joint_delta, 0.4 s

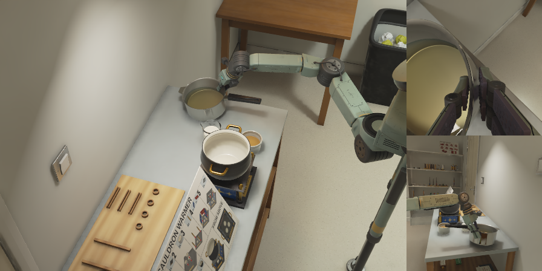R joints 46 103 -90 76 -101 75 65, 934 -125 93, 45 -18 -88, -52 -85 -9, 12. Torso joints 609. Base. Camera 147 1339 1506, 36 -59 -72, -86 -51 -1

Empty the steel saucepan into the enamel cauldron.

R513495510512504490506488 B500500500
